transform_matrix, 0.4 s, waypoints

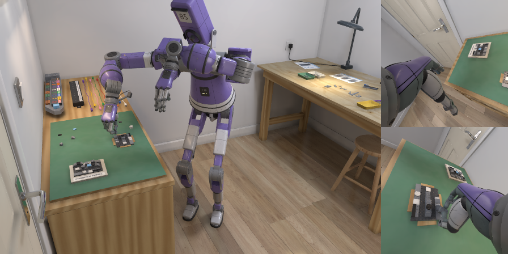R 490 -326 40, -2 1 -100, 98 17 -1, 4, tips 18 33 107, 19 59 108, 6 45 63, -10 43 55. L 532 -39 250, 0 0 -100, -100 0 0, 96, tips 15 12 123, 21 -106 124, 4 -106 125, -13 -107 122. Base. Camera 1662 457 766, -84 -28 -46, -31 95 0
right matrix: -0.175 0.984 -0.016 0.490 0.984 0.175 0.014 -0.326 0.016 -0.014 -1.000 0.040; gripper: 0.004; thumb: 0.018 0.033 0.107; index: 0.019 0.059 0.108; middle: 0.006 0.045 0.063; ring: -0.010 0.043 0.055
left matrix: 0.001 -1.000 0.000 0.532 -1.000 -0.001 0.000 -0.039 0.000 0.000 -1.000 0.250; gripper: 0.096; thumb: 0.015 0.012 0.123; index: 0.021 -0.106 0.124; middle: 0.004 -0.106 0.125; ring: -0.013 -0.107 0.122
base: 0.000 0.000 0.000

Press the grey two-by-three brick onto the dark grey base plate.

right matrix: 0.368 0.930 -0.001 0.517 0.930 -0.368 0.027 -0.303 0.024 -0.011 -1.000 0.041; gripper: 0.000; thumb: 0.018 0.036 0.104; index: 0.020 0.054 0.105; middle: 0.006 0.044 0.063; ring: -0.011 0.042 0.056
left matrix: 0.000 -1.000 0.000 0.532 -1.000 0.000 -0.001 -0.039 0.001 0.000 -1.000 0.250
